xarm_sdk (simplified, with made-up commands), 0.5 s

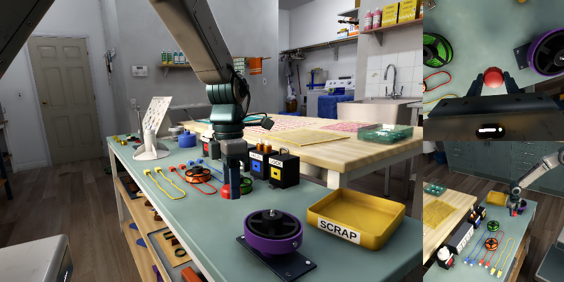R 511 178 75, 0 -1 -100, -17 -99 1, 46. Base. Camera 291 -290 300, 35 91 -21, 93 -37 -6
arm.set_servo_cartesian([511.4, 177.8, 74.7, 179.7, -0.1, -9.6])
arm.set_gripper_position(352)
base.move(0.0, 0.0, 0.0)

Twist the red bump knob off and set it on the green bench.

arm.set_servo_cartesian([511.5, 178.0, 13.9, 180.0, -0.2, -9.7])
arm.set_gripper_position(276)
